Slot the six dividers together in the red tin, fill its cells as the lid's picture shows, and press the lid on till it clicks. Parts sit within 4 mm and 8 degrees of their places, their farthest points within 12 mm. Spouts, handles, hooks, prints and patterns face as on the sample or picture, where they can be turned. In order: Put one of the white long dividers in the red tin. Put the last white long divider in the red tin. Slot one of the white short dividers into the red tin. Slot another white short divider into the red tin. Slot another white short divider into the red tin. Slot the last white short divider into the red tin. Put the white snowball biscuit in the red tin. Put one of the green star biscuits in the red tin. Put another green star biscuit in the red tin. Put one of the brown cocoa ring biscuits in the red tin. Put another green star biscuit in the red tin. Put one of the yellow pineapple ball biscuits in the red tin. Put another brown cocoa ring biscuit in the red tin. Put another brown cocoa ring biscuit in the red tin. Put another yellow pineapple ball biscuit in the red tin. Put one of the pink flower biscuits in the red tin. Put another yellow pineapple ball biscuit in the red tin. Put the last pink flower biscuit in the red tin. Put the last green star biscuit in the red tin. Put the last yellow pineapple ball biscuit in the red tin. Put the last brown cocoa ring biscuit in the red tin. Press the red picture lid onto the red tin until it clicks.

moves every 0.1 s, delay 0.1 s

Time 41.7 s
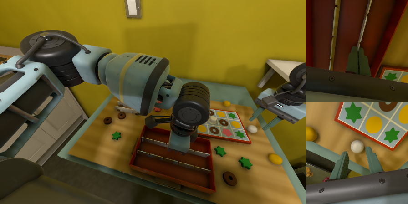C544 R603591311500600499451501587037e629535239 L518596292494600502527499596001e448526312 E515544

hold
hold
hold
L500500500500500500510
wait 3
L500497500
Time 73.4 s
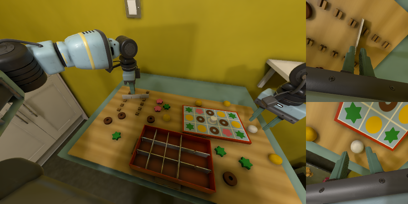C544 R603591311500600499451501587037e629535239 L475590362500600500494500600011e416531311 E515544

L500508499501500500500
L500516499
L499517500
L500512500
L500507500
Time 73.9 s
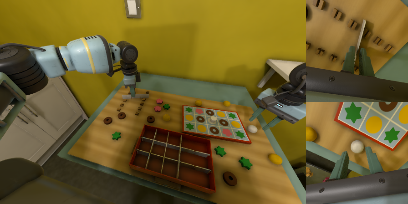C544 R603591311500600499451501587037e629535239 L475595361500600501494499600011e416533312 E515544

hold
hold
L500500500500500500489
hold
hold
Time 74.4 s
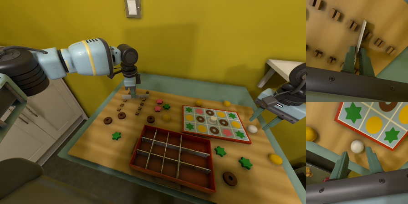C544 R603591311500600499451501587037e629535239 L475597361500600501494499600008e416534312 E515544

hold
L500498500
L500489500
Re500499500 L501480498e501487498
L506473491500496500500
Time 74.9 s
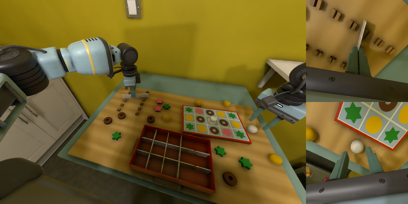C544 R603591311500600499451501587037e629535239 L475595361500600501494499600001e415533312 E515544

L513470482500492500500
L521479470500488500500
L527493462500484501500
L530500459499482501500e509491500
L531500457499481500500
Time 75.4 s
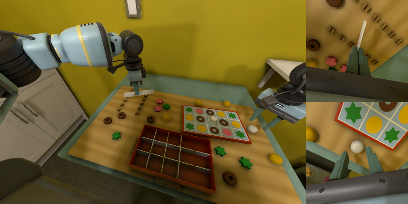C544 R603590311500600499451501587037e629534239 L483584349499600501476499597001e416526311 E515544

L530500457500481499500
L529501458500482500500
L530500458499482500500e520492501
L530500459499481499500e523490500
L530500458500481500500e525489499
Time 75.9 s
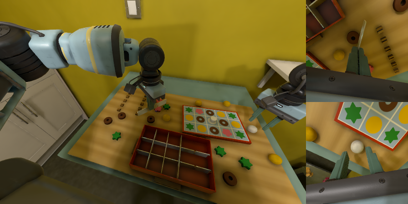C544 R603591311500600499451501587037e629535239 L500584325499600500444499583001e425522311 E515544

L530500458500482500500e528491499
L530500458500482500500e530491498
L530500458499481499500e532491496
L530501458499481499500
L530501459500482500500
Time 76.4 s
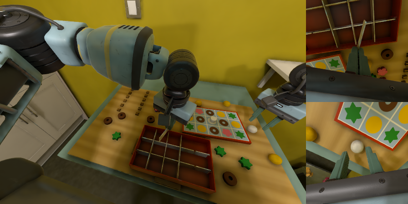C544 R603591311500600499451501587037e629535239 L517584302499600500419500559001e441516310 E515544

L529500461500483500500
L527500463500484499500
L521502470500487499500e526493490
L514504480500491500500
L507503490500495500500
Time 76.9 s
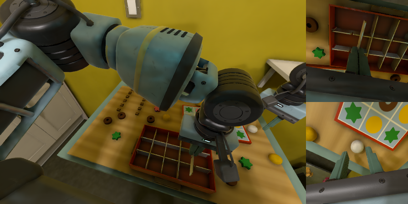C544 R603590311500600499451501587037e629534239 L531584281500600500405500531001e460512305 E515544

hold
hold
hold
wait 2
L500500500
hold
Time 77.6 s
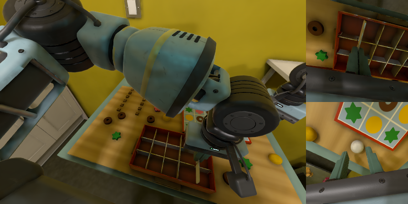C544 R603591311500600499451501587037e629534239 L533585279500600500404500527001e462512304 E515544

hold
R500503500 L500502499499500500500
R500506500 L500505499
R500508500 L500509500
R500508500 L500512500
R500507500 L500514499
R500507500501500500500 L500515499
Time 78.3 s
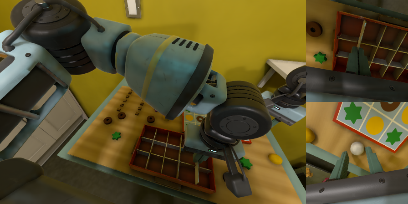C544 R603594311500600499451501587037e629536239 L533588279500600499404500527001e463514304 E515544

R500507500 L500510500
R500506500 L500507500
R500505500 L500506500
R500505500 L500506500
R500505500 L500506500
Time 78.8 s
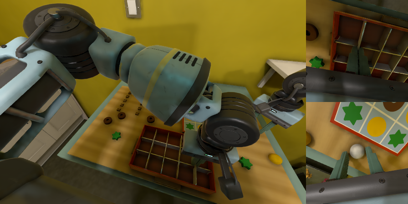C544 R603597311500600500451500587037e629537239 L533594278500600499404500527001e464517305 E515544

R500504500 L500507500
R500504500 L500507500
R500504500 L500507500
hold
hold
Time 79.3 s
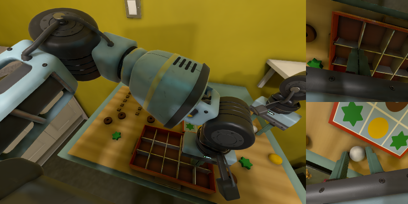C544 R603599311500600500451500587037e629538239 L533596279500600500404500527001e464518305 E515544

R501501501
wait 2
L499503500
R500500500500500500497 L499501500500500500510e500497499
hold
R500500500500500500497 L500501500
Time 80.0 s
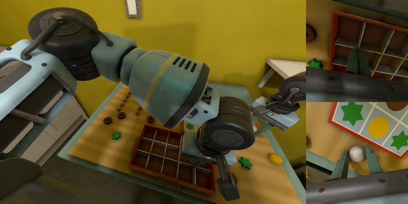C544 R603600311500600500451500587034e629539239 L533596278500600500404500527008e464517305 E515544

hold
hold
L500499500
R500498500 L500498500
R500490500 L500492500
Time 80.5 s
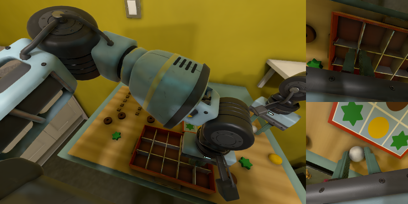C544 R603600311500600500451500587031e629539239 L533596278500600500404500527011e464517305 E515544

R498480499 L498485501
R490472497500498500500 L488481504500502500500
R479469494500494500500 L477482508500505500526
R464479490500490500500 L468489512500506500500e466493507
R454492486499488500500 L463496514499507500500e461496507
